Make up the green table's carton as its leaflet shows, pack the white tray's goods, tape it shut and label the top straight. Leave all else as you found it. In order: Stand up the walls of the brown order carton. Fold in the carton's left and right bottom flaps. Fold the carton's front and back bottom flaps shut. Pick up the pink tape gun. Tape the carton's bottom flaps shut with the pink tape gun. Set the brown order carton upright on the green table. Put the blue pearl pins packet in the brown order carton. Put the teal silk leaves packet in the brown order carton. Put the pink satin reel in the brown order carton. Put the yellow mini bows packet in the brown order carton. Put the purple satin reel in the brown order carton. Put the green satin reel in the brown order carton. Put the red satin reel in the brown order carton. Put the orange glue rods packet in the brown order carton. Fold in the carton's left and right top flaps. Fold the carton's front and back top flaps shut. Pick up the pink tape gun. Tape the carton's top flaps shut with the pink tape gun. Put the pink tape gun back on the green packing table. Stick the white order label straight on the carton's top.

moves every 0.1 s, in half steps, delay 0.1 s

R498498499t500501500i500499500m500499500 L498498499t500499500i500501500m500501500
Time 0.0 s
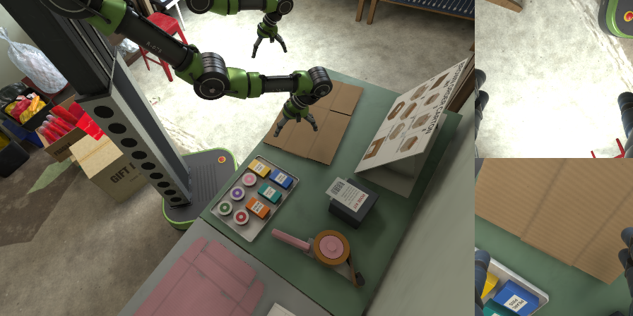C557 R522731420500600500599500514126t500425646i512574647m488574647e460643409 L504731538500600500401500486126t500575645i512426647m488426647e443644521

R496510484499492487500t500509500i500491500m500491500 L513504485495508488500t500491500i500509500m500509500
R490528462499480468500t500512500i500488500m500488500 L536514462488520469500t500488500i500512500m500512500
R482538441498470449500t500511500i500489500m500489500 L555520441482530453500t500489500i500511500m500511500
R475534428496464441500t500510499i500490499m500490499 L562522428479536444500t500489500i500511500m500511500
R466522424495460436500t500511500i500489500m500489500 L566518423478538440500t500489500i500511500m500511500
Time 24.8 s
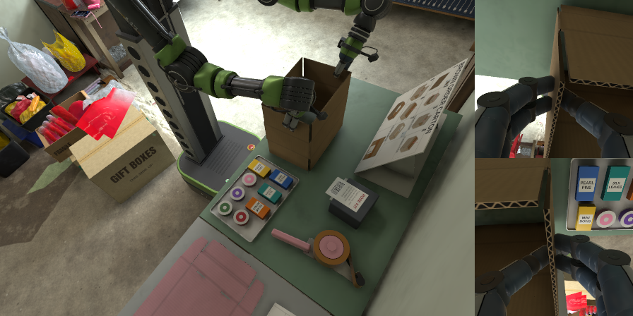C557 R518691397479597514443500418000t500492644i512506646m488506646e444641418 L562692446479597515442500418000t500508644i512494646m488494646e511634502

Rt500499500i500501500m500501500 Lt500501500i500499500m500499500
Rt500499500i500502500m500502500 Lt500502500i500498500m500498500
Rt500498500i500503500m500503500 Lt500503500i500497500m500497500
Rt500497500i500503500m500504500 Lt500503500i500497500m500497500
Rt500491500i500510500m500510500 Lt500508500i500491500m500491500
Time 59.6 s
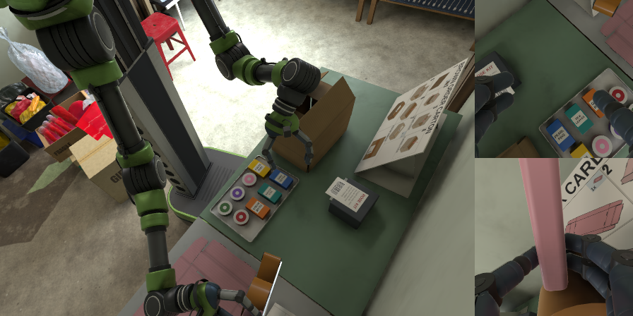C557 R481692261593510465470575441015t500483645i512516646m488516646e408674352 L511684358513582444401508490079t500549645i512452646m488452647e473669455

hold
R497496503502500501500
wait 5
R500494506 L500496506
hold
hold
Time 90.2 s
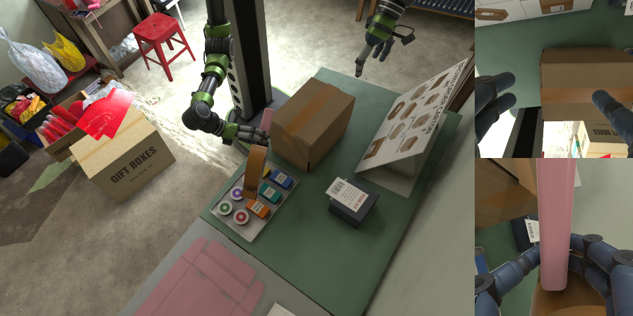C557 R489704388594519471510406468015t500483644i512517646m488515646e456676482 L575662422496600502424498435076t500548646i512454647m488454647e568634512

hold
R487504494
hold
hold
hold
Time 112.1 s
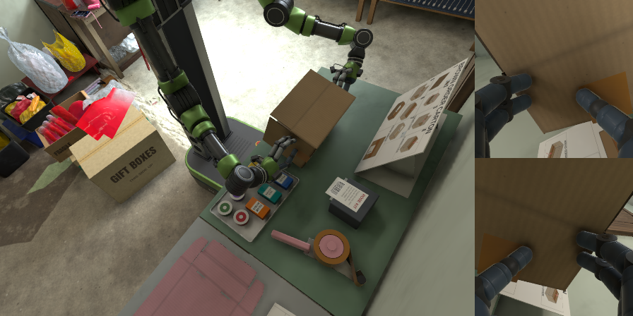C557 R516715392574495568486401508044t500469645i512530647m488530646e427678426 L565715450447495415511599487044t500531645i512470646m488470646e515673527

R506502508534516533500 L491502495523482542500
R506506508534516533500t500499501 L491506495524480540500
R506510508534516535500i500500499 L491508495526480541500
R506514508531516536500 L489512495526480539500
R506518508531516536500t500498501 L491516495526480539500
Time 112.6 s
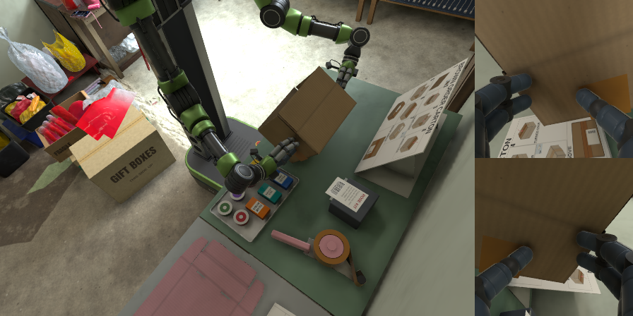C557 R517717391582499557509401486043t500470645i512530647m488530646e426679427 L565716450460499408484599506043t500531645i512470646m488470646e511675528

R505520510529516535500 L491520495527480537500
R506524508529518537500t500497501 L491524495529480537500
R506530508526518539500t500494501 L489530495531480538500
R506534508526516539500t500491502 L491536495531482536500t500506502
R506538508526516541500t500490502 L491538495534482535500t500508502i500501501
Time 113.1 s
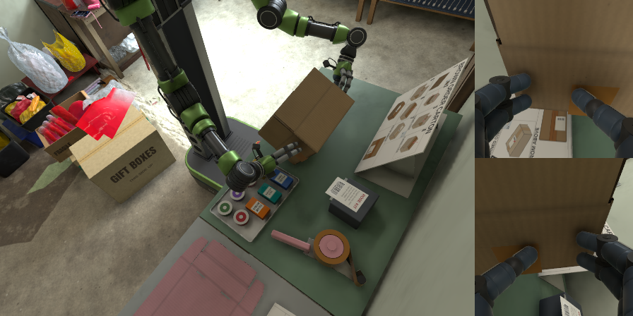C557 R517721391587511548531411465038t500475644i512530646m488530646e427679427 L565721450473511404459589522038t500525645i512469646m488470646e509675528

R507540506524516540500t500488502 L491542495534482533500t500510502
R506544508523516542500t500487502 L491544495534482533500t500511502
R506550508521514543500t500486502 L491550495536482533500t500511502i500502500
R506556508521514543500t500486502 L491556493537484531500t500512502
R509562507521514543500t500487502 L491562493537484531500
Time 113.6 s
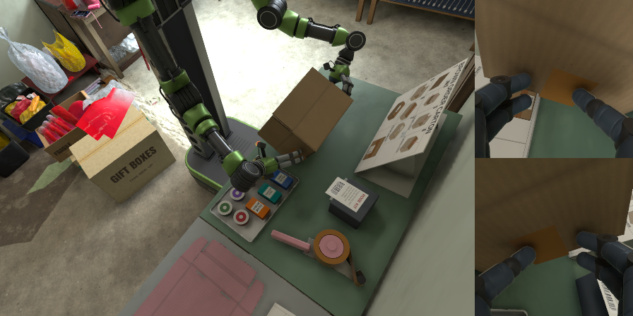C557 R518730390586529542549430449042t500471644i512530646m488530646e430677424 L565729450480529406438570535040t500527645i512470647m488470646e511675527

R509564507519512543500t500488503 L494562492535486529500t500512502
R508548509514508531500t500489503 L492548491527488522500i500499500
R506530508 L493528494
R499514502 L497514503t500509501
R492506491 L507506512
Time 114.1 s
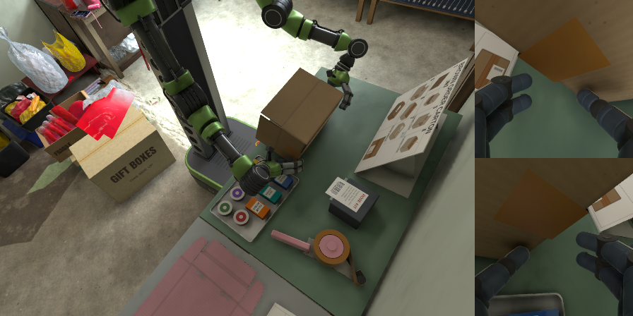C557 R518739389580544541560448440048t500465646i512530646m488530646e434674420 L565739451481544412426552542045t500533646i512470647m488470646e515672524

R483498479t500496501 L518500526
R475492466500504500500t500502499 L527492537t500500501
R475490472t500508498 L520490533t500493499
Rt500508498 L511492520t500492499
R491496495t500506499
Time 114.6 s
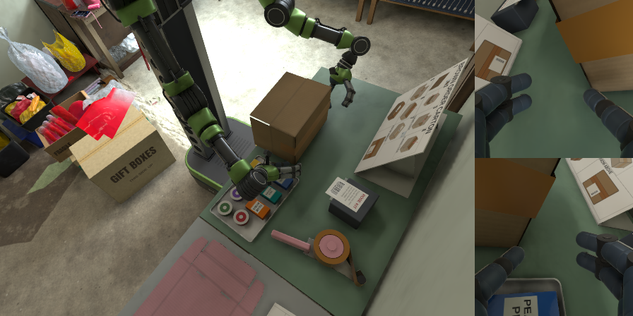C557 R515739385580544540559448438049t500464646i512530646m488530646e433674418 L569739455482544412425552541048t500536646i512470647m488470646e517672525

R496498499
hold
Lt500499500
hold
R498496501499498498500 L497496503497502497500
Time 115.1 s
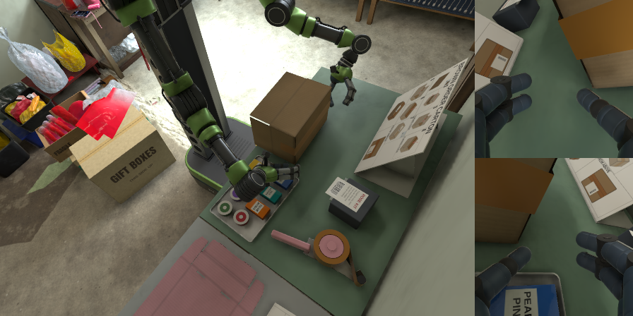C557 R514738384580544540559448438045t500468646i512530646m488530646e433674418 L569738456482544412425552541044t500531646i512470647m488470646e517671525

R492488506493494481500 L492488506485506487500
R487480511486488463500 L487480511469512477500
R481474515480484448500 L481474515457516467500
R481470515477482443500 L479470517453518461500
R480468517475480443500 L477468514453520460500
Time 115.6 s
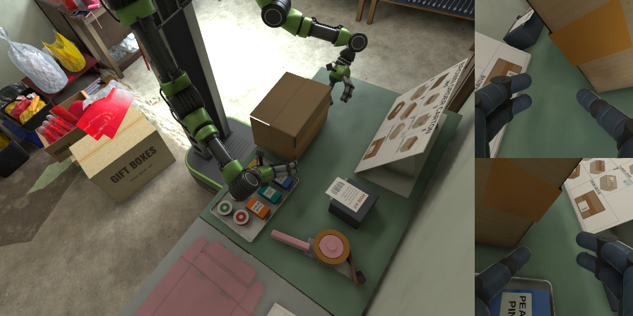C557 R512734386586528543549429449044t500468646i512530646m488530646e429677422 L567734458480528406438570534044t500531646i512470647m488470646e512675529

R482468518472478444500 L477470514454520458500
R483470516472478446500 L478470512456522456500
R485472516469476447500 L478470512457522454500
R484472518469476447500 L478472510459522455500
R486472519467476449500 L478474510459522453500
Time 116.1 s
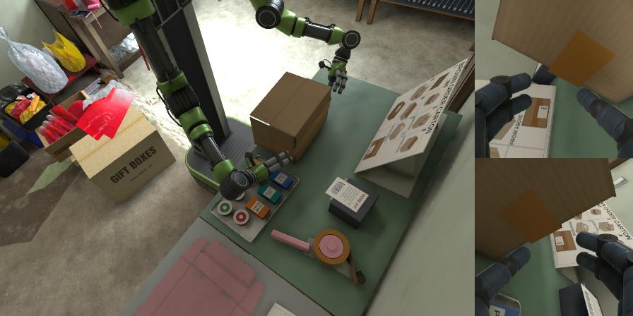C557 R509728390584505554524407472044t500468646i512530646m488530646e425678425 L562728460471505405467593515044t500531646i512470647m488470646e507677532

R486474521464476450500 L478474510462524452500
R486476521462476452500 L476476510464524450500
R486478521462476452500 L474478509467524449500
R486480521461476453500 L474480509469522449500
R488482521459476455500 L475482507469522447500
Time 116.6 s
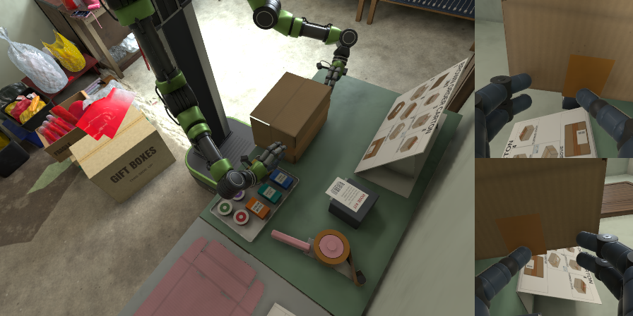C557 R506723394573494568492400500044t500468646i512530646m488530646e424679427 L557723462454494411502600493044t500531646i512470647m488470646e504678533

R487484523456476456500 L475484507472522446500
R486488525456478458500 L473486507472522444500
R487490523457480461500 L473490507476520447500
R491492518468486472500 L480492505482514462500
hold
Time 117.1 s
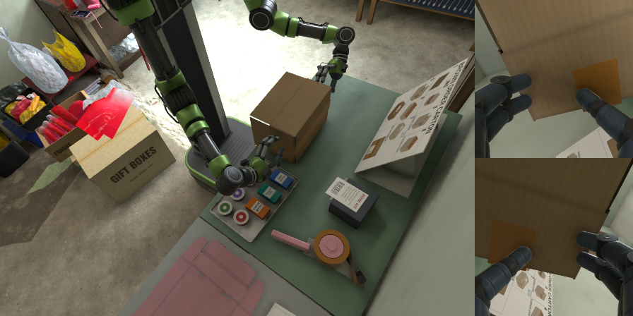C557 R504721399560498580463411526044t500468646i512530646m488530646e422680430 L552720463440498420535589472044t500531646i512470647m488470646e500679534

hold
R498500501499500498500 L498500499499500498500
L500500500
hold
hold
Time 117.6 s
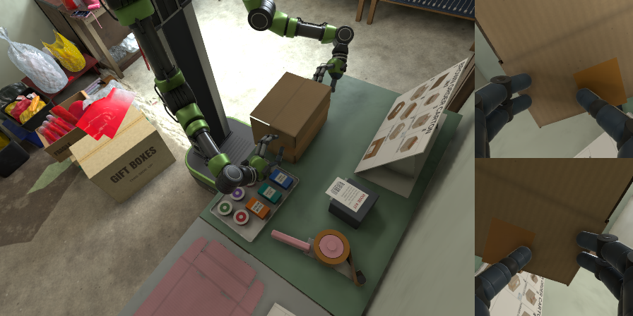C557 R503721399560499580461412528044t500468646i512530646m488530646e422680431 L552720463439499421538588470044t500531646i512470647m488470646e499680534

hold
R504498507 L495498496
R509498513 L491498489
R512498518 L488498484
R513498518 L486498483
L489498488
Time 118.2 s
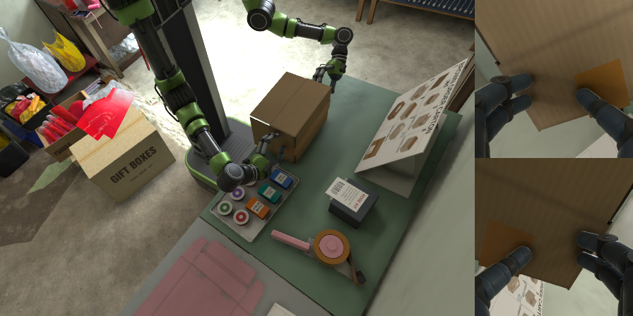C557 R505721401560499580461412528044t500469645i512530646m488530646e422681432 L551720461439499420538588470044t500531645i512470647m488470646e498680534

R505496510502500501500 L492498491499500502500
R509490507512504508500 L495490490504496514500
R512480503522508517500i500500501 L499482487509492526500i500501500
R514474502529510523500 L502476486515490535500
R516472501532512526500 L504474485516488540500
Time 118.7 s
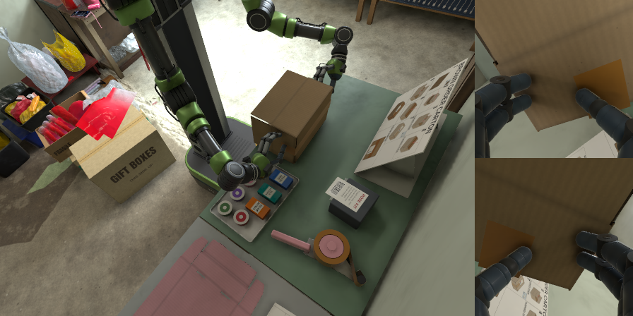C557 R506718400563497577469408522044t500469645i512530646m488530646e422681432 L552718460443497418530592476044t500531645i512470646m488470646e498680534

R516478501533514528500t500500501 L505478483517486540500
R516484501533516528500 L505484483517486540500
R516490501533516528500 L503490482517486540500
R516496503531516530500 L503496482518484538500t500501500
R516500503531516530500 L503500482520484539500t500501501
